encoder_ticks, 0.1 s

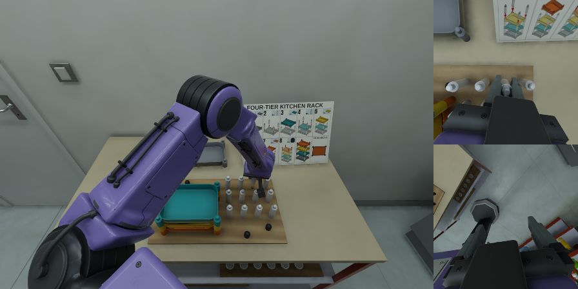R joints 165 -15 -52 100 52 -99 -23, 373 -454 474, 0 0 -100, 0 -100 0, 94. L joints 121 -2 8 92 -64 -24 104, 597 224 89, 38 19 -91, 47 -88 1, 22. Torso joints 833. Base. Head 38 44. Camera 116 50 734, 57 44 -69, 61 -79 0
3923,1873,1458,3190,2640,919,1790,94,3427,2027,2142,3097,1314,1780,3234,22,833,0,0,2048,2476,2544

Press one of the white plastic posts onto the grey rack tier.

3923,1871,1459,3191,2641,919,1791,94,3524,2132,2173,3150,1352,1710,3142,0,833,0,0,2048,2474,2544
